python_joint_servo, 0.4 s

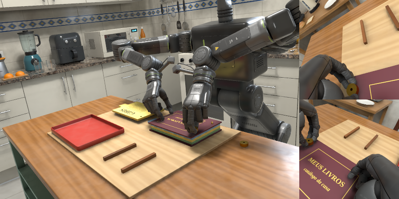R joints 96 41 -102 123 -129 45 -88, 430 -4 56, -13 45 -88, 96 27 0, 33, tips 16 14 124, 15 80 125, 6 44 74, -10 40 67, -22 39 60. L joints 119 39 -122 121 59 -73 106, 478 170 61, 0 0 -100, -96 -30 0, 16, tips 15 -30 124, 24 -61 126, 6 -62 125, -10 -43 56, -22 -42 51. Torso joints 240. Base. Camera 1057 674 395, -61 -74 -29, -75 66 -12
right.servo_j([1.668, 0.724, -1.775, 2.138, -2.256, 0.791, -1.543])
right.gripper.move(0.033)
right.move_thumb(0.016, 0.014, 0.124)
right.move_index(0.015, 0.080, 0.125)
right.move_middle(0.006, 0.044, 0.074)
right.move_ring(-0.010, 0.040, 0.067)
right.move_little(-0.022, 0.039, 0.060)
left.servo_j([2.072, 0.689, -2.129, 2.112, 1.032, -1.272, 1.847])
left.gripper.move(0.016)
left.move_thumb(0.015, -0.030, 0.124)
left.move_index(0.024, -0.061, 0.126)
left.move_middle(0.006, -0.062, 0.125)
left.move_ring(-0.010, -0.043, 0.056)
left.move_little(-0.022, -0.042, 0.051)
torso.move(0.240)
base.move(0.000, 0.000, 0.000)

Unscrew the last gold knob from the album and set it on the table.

right.servo_j([1.653, 0.724, -1.778, 2.139, -2.283, 0.790, -1.534])
right.gripper.move(0.034)
right.move_thumb(0.012, 0.013, 0.124)
right.move_middle(0.006, 0.044, 0.075)
right.move_little(-0.021, 0.039, 0.060)
left.servo_j([2.003, 0.421, -2.069, 1.824, 1.428, -1.689, 2.531])
left.gripper.move(0.001)
left.move_thumb(0.017, -0.043, 0.120)
left.move_index(0.022, -0.054, 0.123)
left.move_middle(0.006, -0.055, 0.122)
left.move_ring(-0.010, -0.043, 0.055)
left.move_little(-0.021, -0.042, 0.051)
